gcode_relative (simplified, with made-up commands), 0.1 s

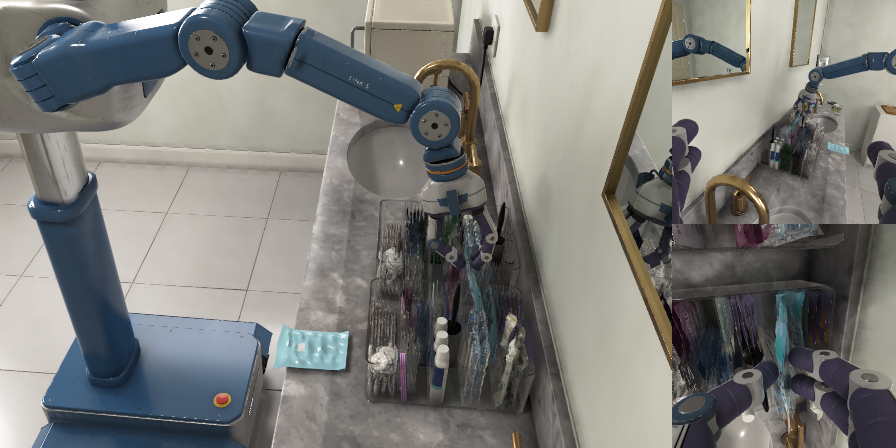R 767 -376 191, 29 -17 -94, 96 1 29, 8, tips 0 -13 146, 12 12 147, -12 12 146. L 627 342 423, 33 -94 -6, -94 -33 3, 126, tips 0 75 145, 12 -74 147, -12 -74 147. Camera 634 -1136 845, -7 78 -62, 100 9 0

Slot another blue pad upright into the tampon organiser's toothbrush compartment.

T1 G91 G1 X1.5 Y0.7 Z-12.3 A-0.4 B-0.5 C0.0 S0.0
